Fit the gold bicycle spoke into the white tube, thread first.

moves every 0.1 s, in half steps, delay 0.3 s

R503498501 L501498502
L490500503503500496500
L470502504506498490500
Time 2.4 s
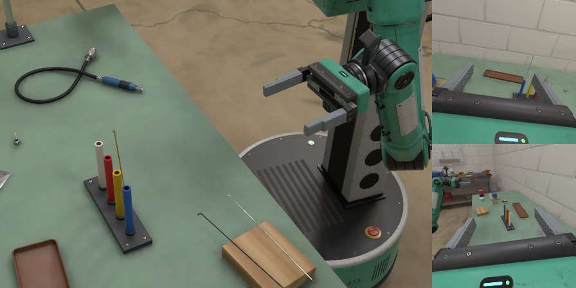C542 R434665612521506403404485478110e472726712 L531679480413507451452504587110e609756542

R501498502 L446506504512496483500
L428508507517494476492
L418510510517494471500
L416510511519494471486
L416510511520494472500
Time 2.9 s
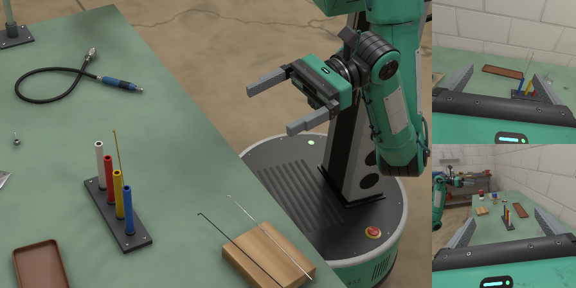C542 R434665612521506403404485478110e472726712 L519681480416521450450502586102e602752529

L416510511520494472487e433428410
L414510511521496470500e456406397
L416508511521496470486e464388395
L419508511520494472500e454386411
L419510511520494472489e440394434
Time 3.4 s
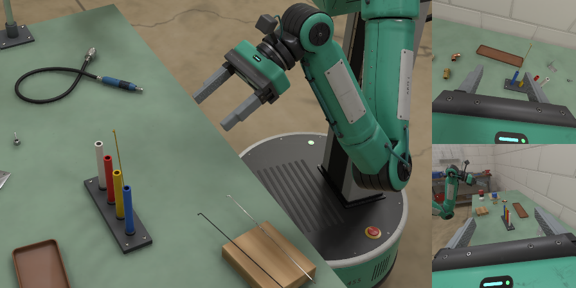C542 R434665612521506403404485478110e472726712 L495684483429552452445501584075e585733504

L424516509522496471500e434412457
L433524504521496474500e437432476
L448530499518496478500e453452486
L469530495514498484500e474464488
L485522496509500491500e490480494
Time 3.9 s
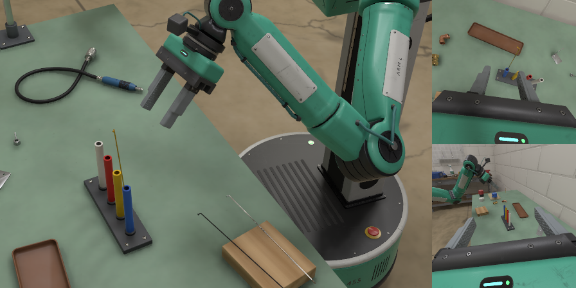C542 R434665612521506403404485478110e472726712 L473689484450577460440502580050e570707487

Le497496499
hold
L502498504
hold
hold
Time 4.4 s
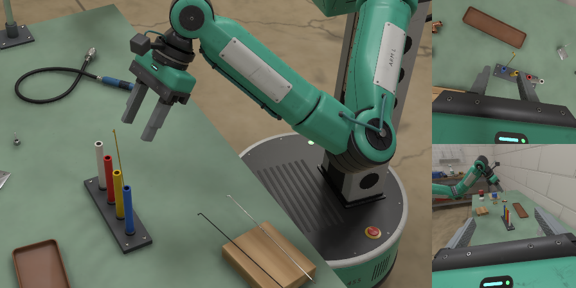C542 R434665612521506403404485478110e472726712 L469694483457583465439502579050e567702486

hold
L502496504
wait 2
L501500502
L492512497e503494496
L482528491500500500494e505486493
L472544485e502500499
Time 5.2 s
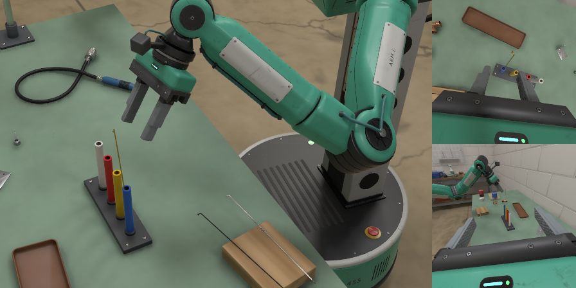C542 R434665612521506403404485478110e472726712 L469693483457583465440502580050e567702486

L467554483501500502494
L470552484
L475544486500500500495
L483532488
L489522492
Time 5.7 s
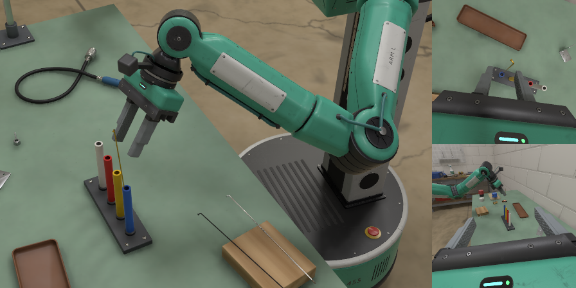C542 R434665612521506403404485478110e472726712 L463703480457583466439501580040e568702486

L496510496
hold
hold
L502498504498500501465
hold
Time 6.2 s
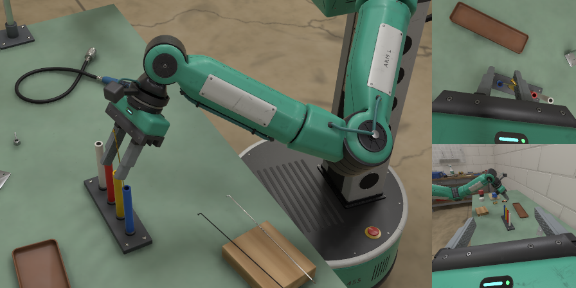C542 R434665612521506403404485478110e472726712 L458712477457583466439501580035e567705487

hold
hold
hold
hold
L504478503501500502500
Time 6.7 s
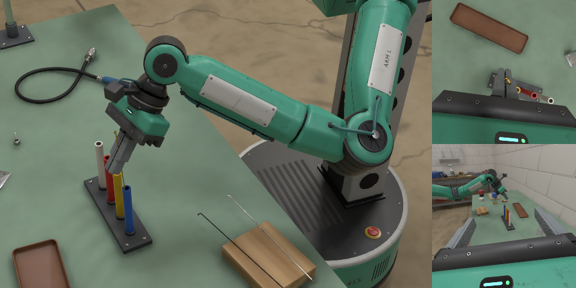C542 R434665612521506403404485478110e472726712 L458712477456583465439502580001e567705487

L505458502500500504500
L508438503498500505500
L508426503498500505500
L504418504
L502418504499500503500
L501418502
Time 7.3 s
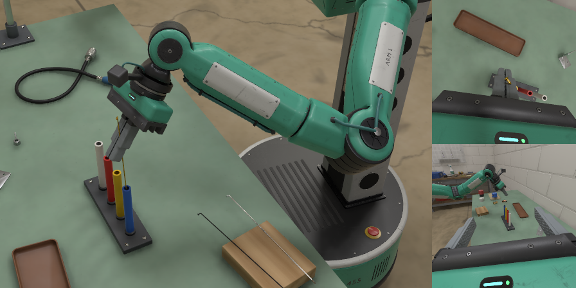C542 R434665612521506403404485478110e472726712 L459700477453581465439500580001e566701486

L501420502e470458495
L501432502e480454492
L503450501e486464494
L503472501e490482498
hold
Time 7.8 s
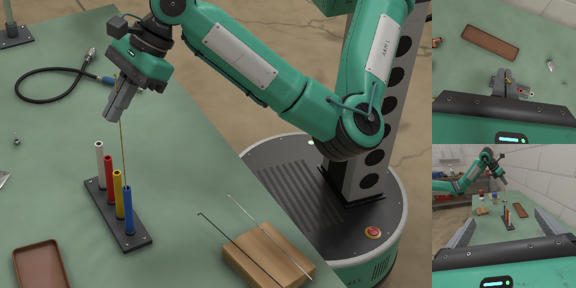C542 R434665612521506403404485478110e472726712 L459679477453580464440500580001e560690484

hold
hold
hold
L492496520500502500500
L483494538500506500500
L474492555500510500500
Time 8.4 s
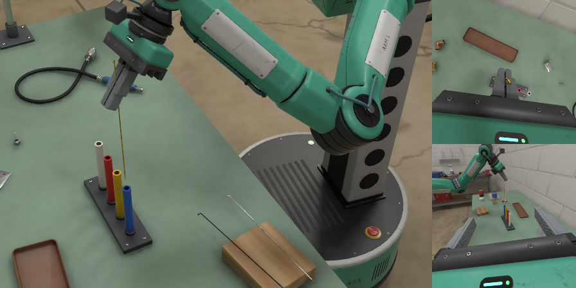C542 R434665612521506403404485478110e472726712 L459676477453581464439500580001e559688483

L467490568501512502500e464494513
L463494574501514502500e467482510
L466498575500514500500
L465504573500514500500
L465508569500514500500
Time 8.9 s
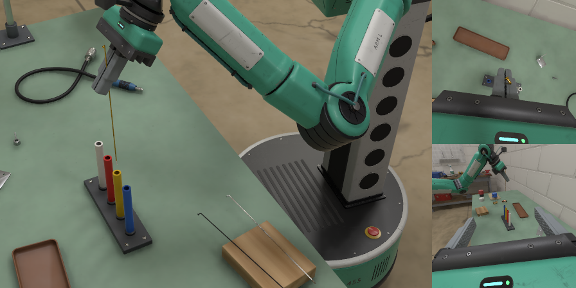C542 R434665612521506403404485478110e472726712 L452674490450580468446499584001e551686486

L475514553501512502500
L485516537501508502500
L495510518
hold
hold
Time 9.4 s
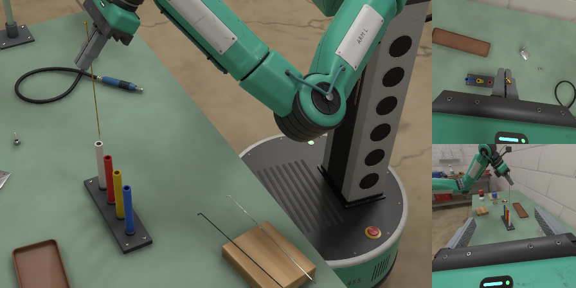C542 R434665612521506403404485478110e472726712 L444677507446580475456499590001e543687490

hold
L503502501
L502506499
L504508498
L504508500
L503508501
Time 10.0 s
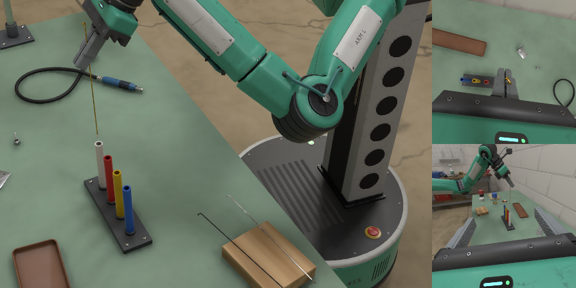C542 R434665612521506403404485478110e472726712 L443679508446580475457499590001e543688490

L503508501
L503510501
L503510501
L501510502
L501508502
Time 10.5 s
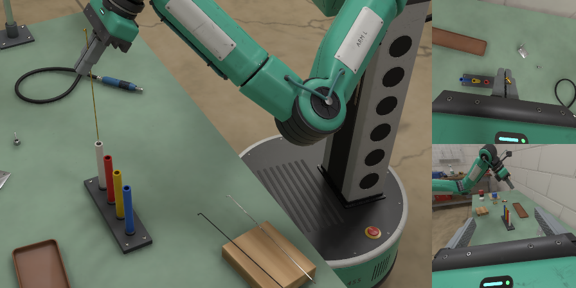C542 R434665612521506403404485478110e472726712 L443681508446580475457499590001e545689490

L503506501
hold
hold
L501514502
L501534502
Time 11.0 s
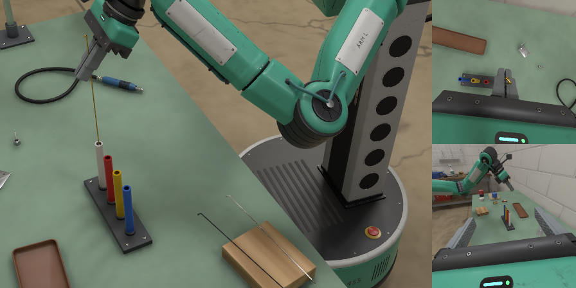C542 R434665612521506403404485478110e472726712 L443685508446580475457499590001e546691490

L503552501
L503560501
L504564503
L504562503
L503556501
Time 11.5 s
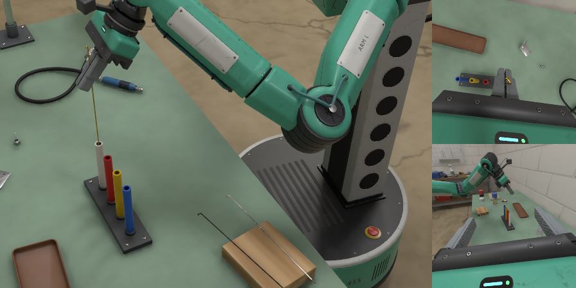C542 R434665612521506403404485478110e472726712 L443693508446580475457499590001e549696490

L503548501
L503534501
L503520501498500501500
L503510501
hold
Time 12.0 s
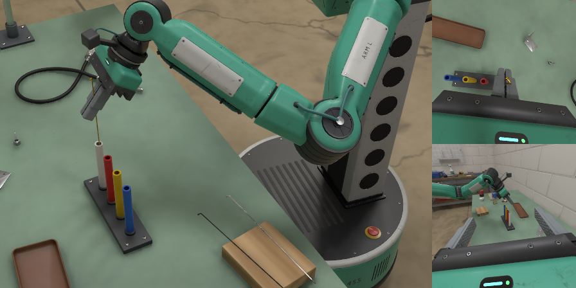C542 R434665612521506403404485478110e472726712 L443709508446580475457499590001e554702490

hold
L501496502500500500534
hold
hold
hold
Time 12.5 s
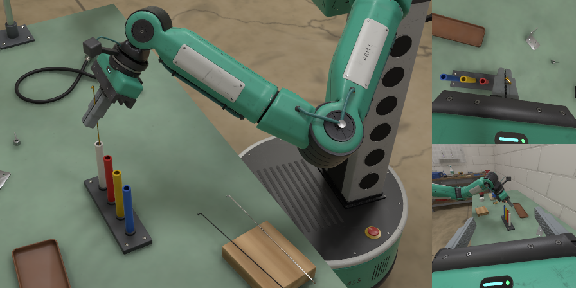C542 R434665612521506403404485478110e472726712 L443711508446580475457499590003e554702490

L504494503500500500527
L513478507
L523458511500500500532
L535434516
L545420522500500500527
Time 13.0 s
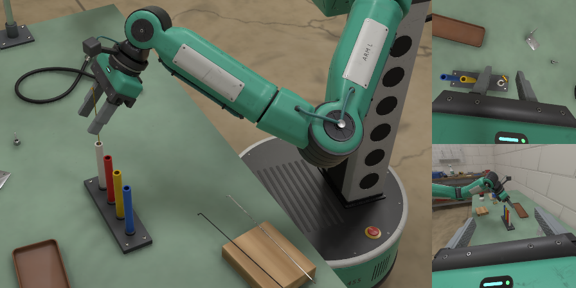C542 R434665612521506403404485478110e472726712 L444710508446580475457499590062e554702490

L546414524
L545418522
L536432518
L527450513e491476496
L515474508e497480495
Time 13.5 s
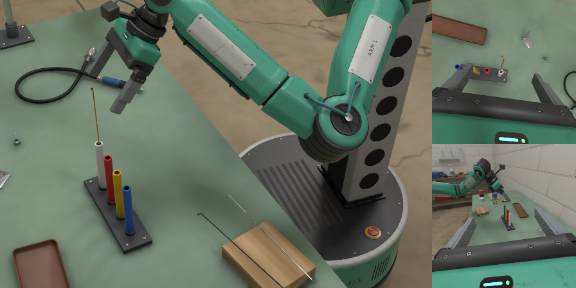C542 R434665612521506403404485478110e472726712 L453694512445580475457499590110e555696487

L506490504
hold
hold
hold
hold
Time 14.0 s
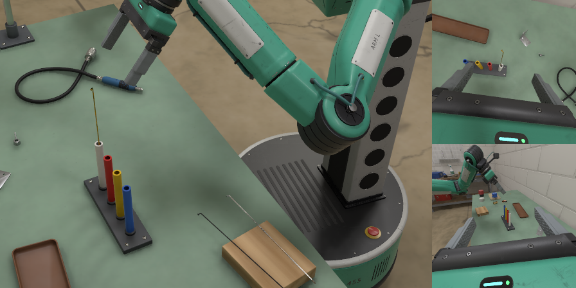C542 R434665612521506403404485478110e472726712 L459683515446580475457500590110e554690486

hold
hold
hold
hold
hold
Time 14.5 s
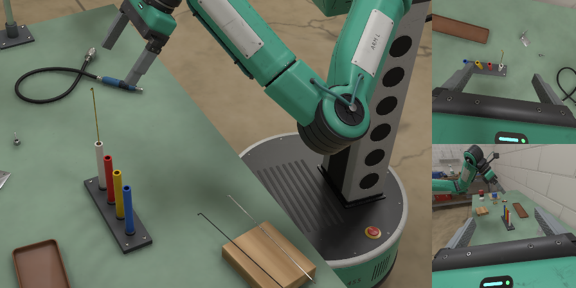C542 R434665612521506403404485478110e472726712 L459683515446580475457499590110e554690486

hold
hold
hold
hold
hold
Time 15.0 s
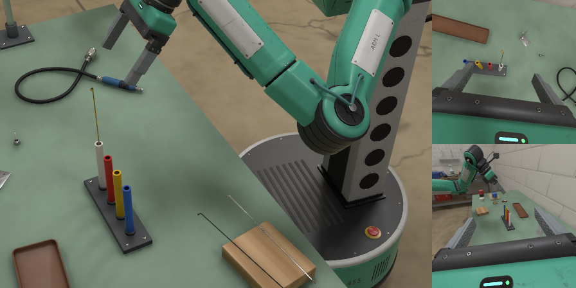C542 R434665612521506403404485478110e472726712 L459683515446580475457499590110e554690486

done
